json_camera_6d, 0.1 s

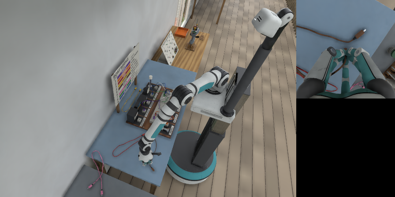R -13 474 1379, 4 70 71, -83 43 -37, 5, tips 0 -11 145, 10 -3 145, 6 9 145, -6 8 144, -10 -3 145. Base. Camera 2196, 4 -65 -76
{"arm": {"position": [-0.013, 0.474, 1.379], "rotation": [0.563, 0.574, -0.595, -0.825, 0.427, -0.370], "gripper": 0.005, "thumb": [0.000, -0.011, 0.145], "index": [0.010, -0.003, 0.145], "middle": [0.006, 0.009, 0.145], "ring": [-0.006, 0.008, 0.144], "little": [-0.010, -0.003, 0.145]}, "base": [0.000, 0.000, 0.000]}

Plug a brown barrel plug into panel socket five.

{"arm": {"position": [-0.016, 0.472, 1.379], "rotation": [0.565, 0.610, -0.556, -0.825, 0.417, -0.381], "gripper": 0.000, "thumb": [0.000, -0.008, 0.144], "index": [0.004, -0.001, 0.142], "middle": [0.003, 0.004, 0.142], "ring": [-0.004, 0.004, 0.141], "little": [-0.005, -0.001, 0.142]}, "base": [0.000, 0.000, 0.000]}
